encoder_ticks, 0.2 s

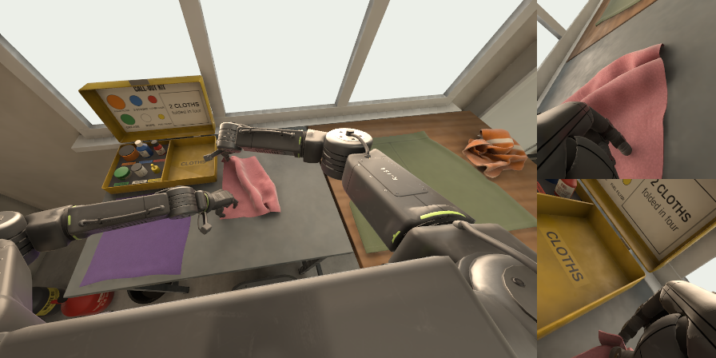R joints 71 7 -89 73 41 -60 58, 585 82 74, 0 0 -100, 94 34 0, 0, tips 13 32 103, 14 46 104, 5 38 54, -9 35 49, -18 34 44. L joints 62 51 -100 120 38 -38 31, 397 89 12, 0 0 -100, -57 82 0, 21, tips 13 -16 104, 13 -63 105, 5 -36 63, -8 -34 56, -18 -33 50. Torso joints 738. Base. Head -9 56. Camera 123 -9 596, 55 -8 -83, -15 -99 0
2851,2127,1031,2884,2513,1365,2704,0,13,32,103,14,46,104,5,38,54,-9,35,49,-18,34,44,2755,2634,906,3410,2484,1611,2405,21,13,-16,104,13,-63,105,5,-36,63,-8,-34,56,-18,-33,50,738,0,0,2048,1951,2687

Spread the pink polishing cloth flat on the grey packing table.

2852,2126,1031,2882,2514,1366,2703,0,14,35,102,15,44,103,5,38,54,-9,35,49,-18,34,44,2753,2633,905,3407,2484,1611,2404,13,13,-21,104,13,-57,105,5,-36,63,-8,-34,56,-17,-33,50,738,0,0,2048,1951,2687
